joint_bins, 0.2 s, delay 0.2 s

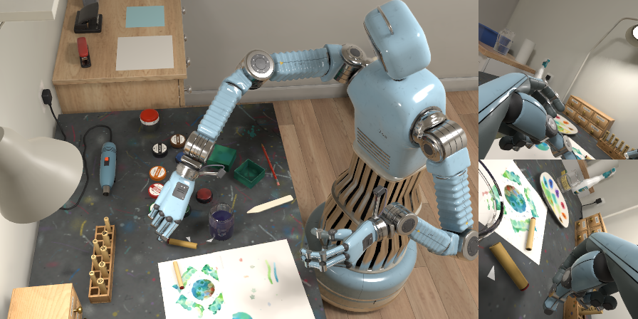R joints 111 41 -108 56 103 -23 -16, 827 -66 64, 28 -34 -90, 69 72 -6, 10, tips 17 64 127, 17 111 127, 7 70 82, -9 63 71, -20 61 63. L joints 8 34 13 141 20 -46 88, 559 225 160, 57 -76 -31, -82 -52 -23, 75, tips 16 -43 128, 26 -135 127, 6 -135 127, -9 -63 71, -21 -61 63. Torso joints 216. Camera 1113 693 1216, -38 -56 -74, -84 53 4

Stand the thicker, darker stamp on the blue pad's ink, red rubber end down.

127 128 130 128 126 127 128 16 128 129 128 128 129 128 128 128 128 128 128 128 129 128 128 127 128 128 128 128 129 128 177 128 128 128 128 128 128 128 128 128 128 128 128 128 128 128 129
